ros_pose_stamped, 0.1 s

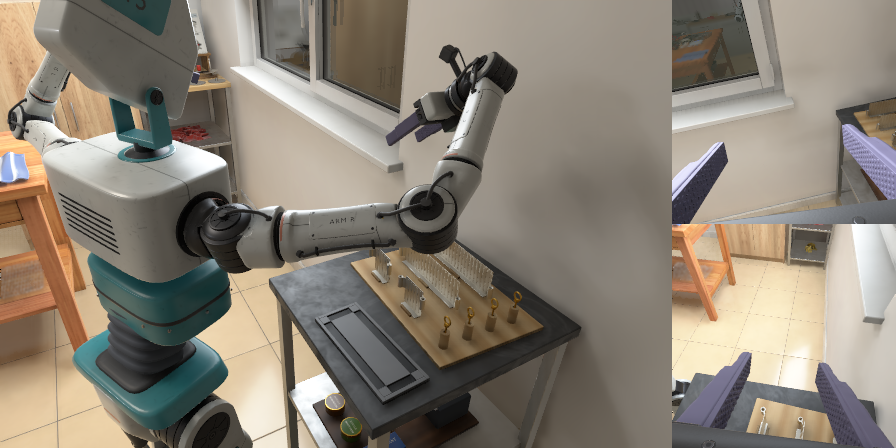R 507 -301 372, 23 73 -65, 93 -37 -8, 72. L 376 251 464, 78 -46 -42, -51 -86 -1, 128. Base. Camera -376 -754 719, 70 51 -50, 59 -81 0
right_pose: {position: {x: 0.5073, y: -0.3014, z: 0.3724}, orientation: {x: -0.761, y: -0.494, z: -0.325, w: 0.266}}
right_gripper: {position: 0.0718}
left_pose: {position: {x: 0.3765, y: 0.2507, z: 0.4638}, orientation: {x: 0.810, y: -0.227, z: 0.522, w: 0.139}}
left_gripper: {position: 0.1280}
base: {forward: 0.0000, left: 0.0000, turn_left: 0.000}

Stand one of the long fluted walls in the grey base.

right_pose: {position: {x: 0.5421, y: -0.3234, z: 0.3269}, orientation: {x: -0.780, y: -0.486, z: -0.316, w: 0.238}}
right_gripper: {position: 0.0558}
left_pose: {position: {x: 0.3767, y: 0.2507, z: 0.4637}, orientation: {x: 0.810, y: -0.228, z: 0.522, w: 0.139}}
